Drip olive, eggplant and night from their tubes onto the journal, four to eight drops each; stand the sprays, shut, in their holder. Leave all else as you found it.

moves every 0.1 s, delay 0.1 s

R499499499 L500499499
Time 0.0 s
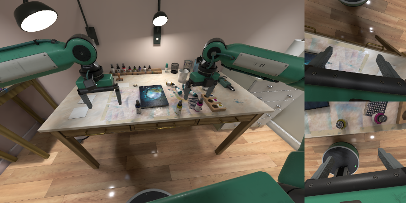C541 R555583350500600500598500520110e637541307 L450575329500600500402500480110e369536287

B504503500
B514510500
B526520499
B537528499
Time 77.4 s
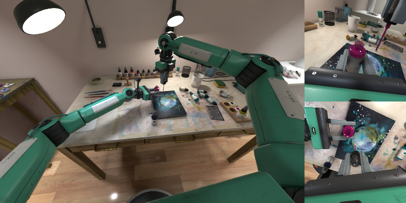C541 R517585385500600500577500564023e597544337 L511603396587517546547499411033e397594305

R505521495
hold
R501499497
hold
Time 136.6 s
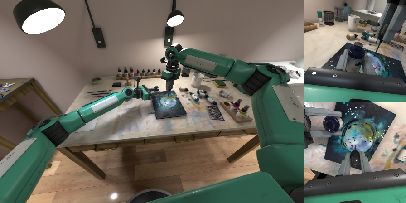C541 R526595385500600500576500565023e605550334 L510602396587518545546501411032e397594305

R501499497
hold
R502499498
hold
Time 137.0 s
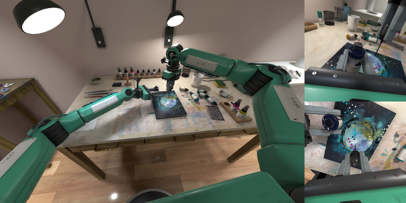C541 R527595384500600500576500565023e605550334 L510602396587518545546501411032e397594305

R501499498
R501498497
hold
hold
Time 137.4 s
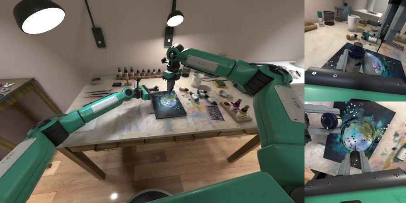C541 R528595384500600500576500565023e606550333 L510602396587518545546501411032e397594305

R500499498
hold
hold
R499499499
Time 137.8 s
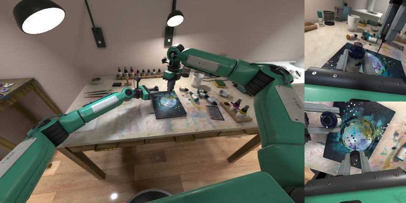C541 R528595384500600500576500565023e606550333 L510602396587518545546501411032e397594305

hold
hold
hold
R500499498
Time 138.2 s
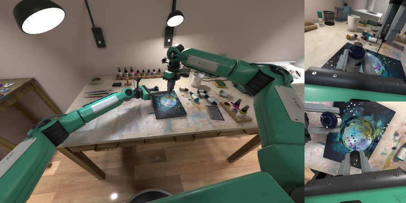C541 R528595384500600500576500565023e606550333 L510602396587518545546501411032e397594305

R501499498
R502499498
R502499497
R502499497e501497499
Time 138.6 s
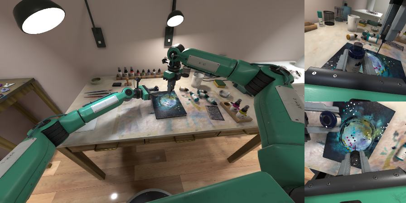C541 R529595383500600500576500565023e607550333 L510602396587518545546501411032e397594305

R502498497
hold
R501499498
R502499498
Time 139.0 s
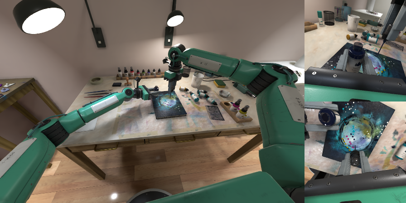C541 R529595383500600500576500565023e608549332 L510602396587518545546501411032e397594305

R502499497
R501499497
R501499497
R501499497
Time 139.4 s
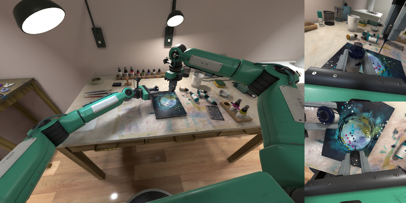C541 R530595382500600500576500565023e609549332 L510602396587518545546501411032e397594305

R502499497
hold
R501499498
R501499498
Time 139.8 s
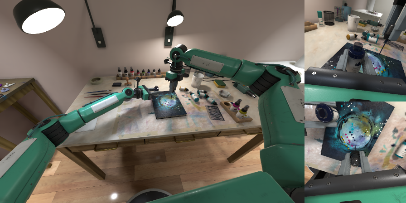C541 R531595382500600500576500565023e610549331 L510602396587518545546501411032e397594305

R502499497
R502498497
R502498497
hold
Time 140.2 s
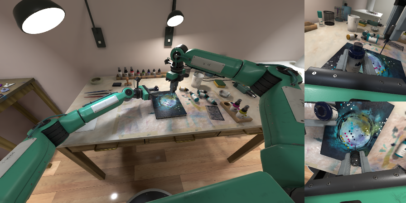C541 R532595381500600500576500565023e611549331 L510602396587518545546501411032e397594305

R501499498
R502499498
R502499497
hold
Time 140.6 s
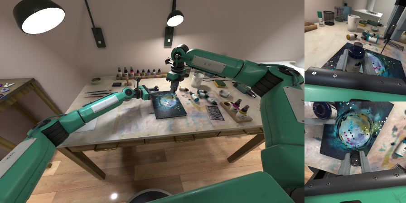C541 R533595381500600500576500565023e611549330 L510602396587518545546501411032e397594305

hold
hold
hold
hold
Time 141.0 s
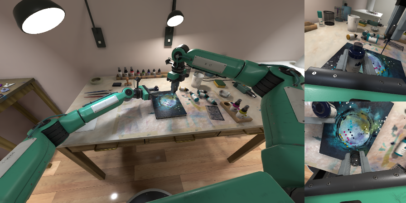C541 R533595380500600500576500565023e612549330 L510602396587518545546501411032e397594305

hold
hold
R500499498
R501499498
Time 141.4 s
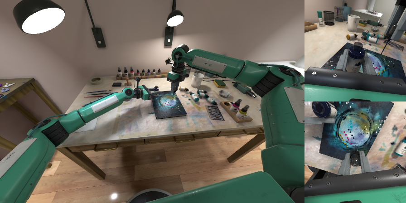C541 R533595380500600500576500565023e612549330 L510602396587518545546501411032e397594305

hold
R501499498
hold
hold
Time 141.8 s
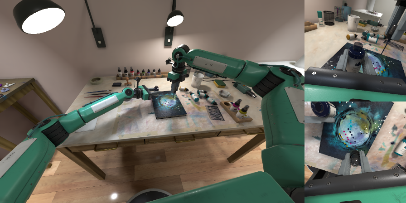C541 R534595380500600500576500565023e612549330 L510602396587518545546501411032e397594305

R499497499
R491488503
R482478507
R472468511
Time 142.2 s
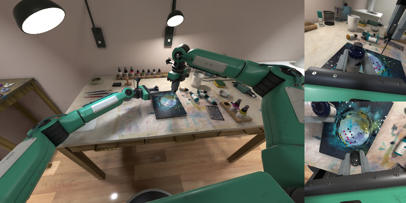C541 R533593381500600500576500565023e611549330 L510602396587518545546501411032e396594305

R468463514
R467464514
R468469514
R471479513
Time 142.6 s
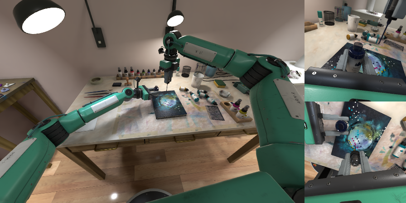C541 R521580386500600499576500565023e598542336 L510602396587518545546501411032e397594305

R474488512
R476495511
R478498509
R486503505
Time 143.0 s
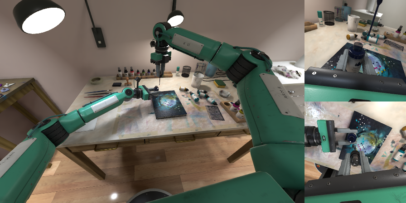C541 R510574392500600500576500565023e585539339 L510602396587518545546501411032e397594305

R494508501
R500516499
R501524499
R501530499e503513502
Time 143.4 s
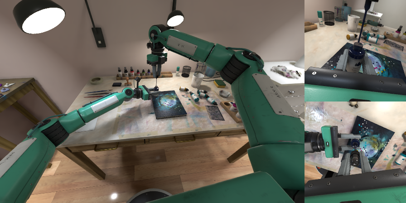C541 R506579393500600500576500565023e582542341 L510602396587518545546501411032e397594305

R500531499
R499525499
R499519499
R499511500
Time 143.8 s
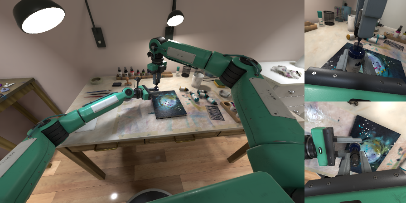C541 R506590393500600500576500565023e583545341 L510602396587518545546501411032e397594305

R500506501
R499502499
R498500497
R499499496
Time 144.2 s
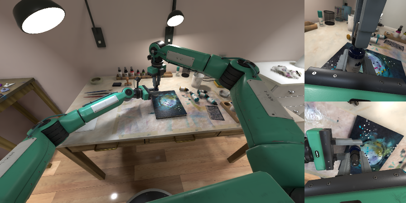C541 R506593394500600500576500565023e583547341 L510602396587518545546501411032e397594305

R502499496
R503500499
R503500501
R500499502
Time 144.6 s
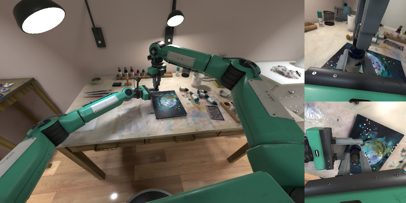C541 R506593393500600500576500565023e584547341 L510602396587518545546502411032e397594305

R498499502
R498501500
R500503498
R501503498
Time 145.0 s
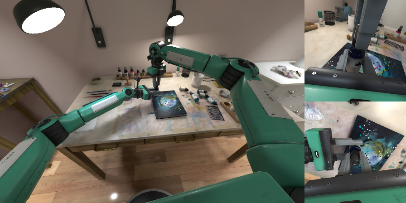C541 R506594394500600499576500565023e583548341 L510602396587518545546501411032e397593305

hold
hold
hold
hold
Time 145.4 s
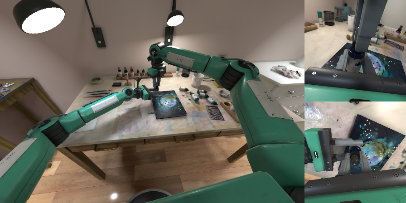C541 R506595393500600499576501565023e584548341 L510602396587518545546502411032e397594305

hold
hold
hold
hold
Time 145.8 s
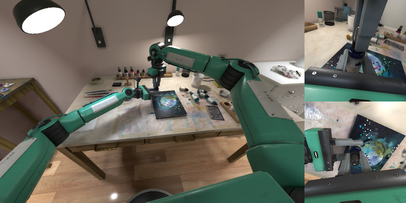C541 R506595393500600499576501565023e584548341 L510602396587518545546502411032e397594305

hold
hold
hold
hold
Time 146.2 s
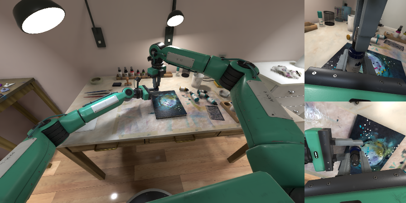C541 R506595393500600499576501565023e584548341 L510602396587518545546502411032e397594305

hold
hold
hold
R500499499
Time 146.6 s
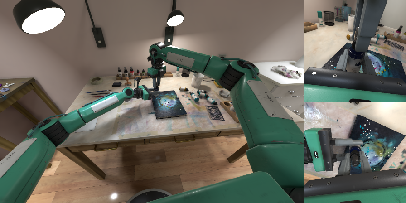C541 R506595393500600499576501565023e584548341 L510602396587518545546502411032e397594305

hold
hold
hold
hold
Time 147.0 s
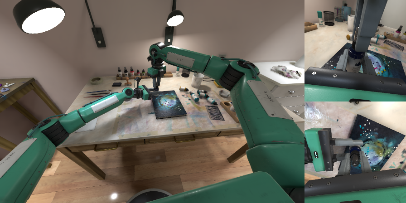C541 R506595393500600499576501565023e584548341 L510602396587518545546502411032e397594305

hold
R500499500501522500500
R500499500501545500500
R500499499501556500500
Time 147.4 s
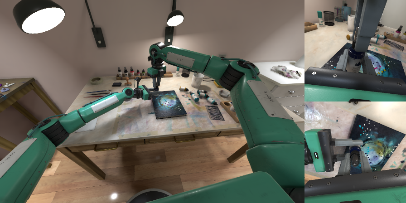C541 R506595393500600499583501556023e584548341 L510602396587518545546502411032e397594305

R500499499501557499500
R500499499501557499500e497496500
R500500500501557500500
R500500500501557500500
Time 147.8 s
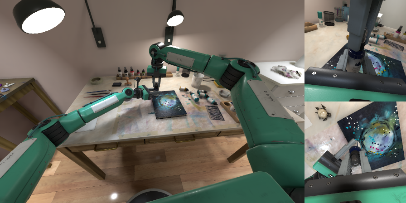C541 R506595393500600499598500479023e584547341 L510602396587518545546502411032e397594305

R500499500501557500500
R500499499501557500500
R500499499501557500500e498495500
R500499499501557499500
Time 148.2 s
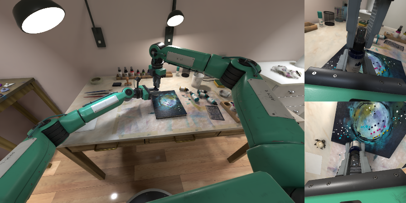C541 R506595393500600499552500415023e584546341 L510602396587518545546502411032e397594305

R500499499501557499500
R500500499501557500500
R501500500501557500500
R501499500501557500500
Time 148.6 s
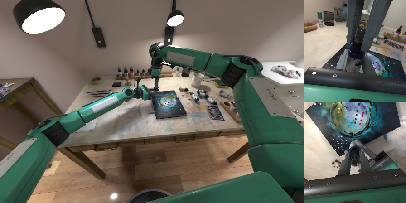C541 R506595393500600499474499404023e584544341 L510602396587518545546502411032e397594304

R500499499501557499500
R500499499501557499500e496494500
R500499499501557499500
R500499499501557500500
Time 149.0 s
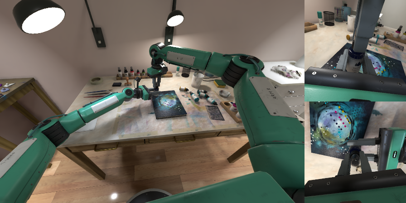C541 R506595393500600500412500453023e584543340 L510602396587518545546502411032e397594304

R500500499500557500500
R500500499500557500500
R500499499500557499500e495494500
R500499499501556499500
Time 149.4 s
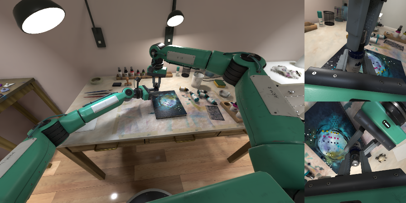C541 R506596393499600499409500542023e584540340 L510602396587518545546502411032e397594304

R500499499501557499500
R500500499500557500500
R500500499500557500500
R500499499501557500500
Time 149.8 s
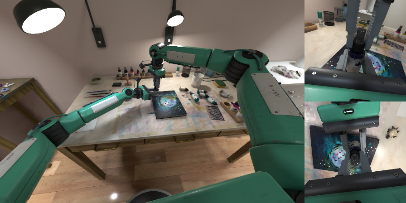C541 R506596393500600500458500591023e583538339 L510602396587518545546502411032e397594305

R499499499501553500500e494492500
R500499499500534500500
R500499499500514500500
hold
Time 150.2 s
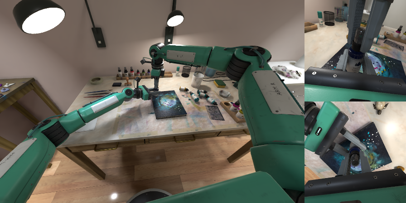C541 R506596393500600499526501597023e583535339 L510602396587518545546502411032e397594305

hold
hold
hold
hold
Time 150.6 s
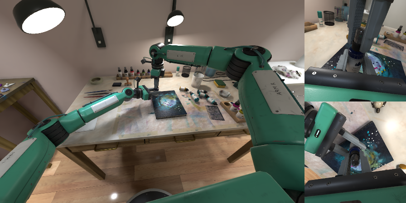C541 R506596393500600499528501596023e583535339 L510602396587518545546502411032e397594305

hold
R500499499501500500512
hold
hold
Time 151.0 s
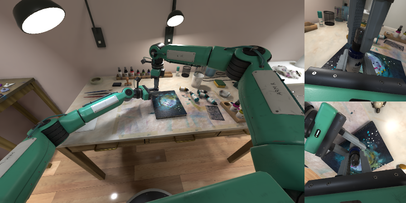C541 R506596393500600500528500596033e583535339 L510602396587518545546502411032e397594305

hold
R499499499500490500500
R499499499500469499500
R500499499501452499500
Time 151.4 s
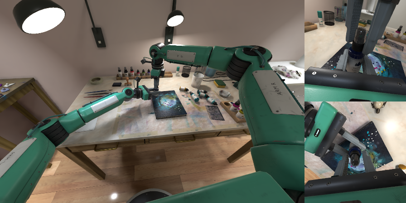C541 R506596393500600500524500597035e583536339 L510602396587518545546501411032e397594305

R500499499501446500500
R500499499500445500500
R500500498500444500500
R499499499500444500500
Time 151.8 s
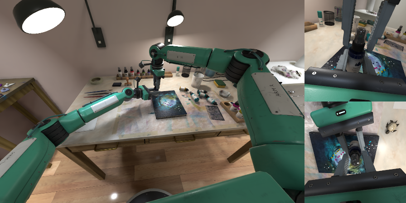C541 R506596393500600500453500588035e583538339 L510602396587518545546501411032e397594305

R500499499500444500500
R500499499500445500500e496503502
R500499499501445500500
R500498499501444500500
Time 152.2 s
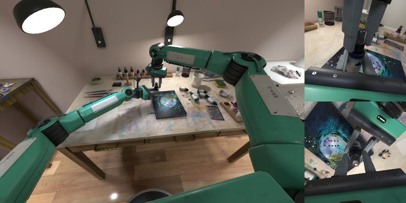C541 R506596393500600500404500528035e583541340 L510602396587518545546501411032e397594305

R500499498501444500500
R500499499500445500500
R500500499500445499500
R499499499500444500500
